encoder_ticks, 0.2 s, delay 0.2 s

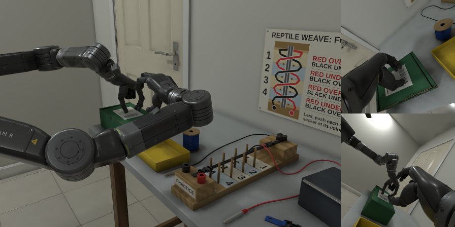R joints 76 34 -33 47 140 -99 -78, 578 -213 190, -7 83 -56, -11 55 83, 60, tips 15 10 124, 24 84 125, 7 84 125, -10 40 66, -21 39 60. L joints 102 8 -84 81 54 -88 77, 604 -43 102, 2 0 -100, -100 -9 -2, 30, tips 15 -24 124, 24 -69 125, 6 -69 125, -10 -40 66, -21 -39 60. Torso joints 179. Base. Camera 232 -965 440, 47 81 -34, 86 -50 -1
2915,2432,1678,2579,3642,919,1164,60,15,10,124,24,84,125,7,84,125,-10,40,66,-21,39,60,3207,2135,1087,2965,2661,1052,2923,30,15,-24,124,24,-69,125,6,-69,125,-10,-40,66,-21,-39,60,179,0,0,2048

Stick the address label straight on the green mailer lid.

2915,2430,1677,2576,3641,917,1163,60,15,10,124,24,84,125,7,85,125,-10,41,65,-21,39,59,3186,2136,1077,2969,2642,1065,2933,30,15,-24,124,23,-69,125,6,-70,125,-10,-41,66,-21,-39,60,179,0,0,2048
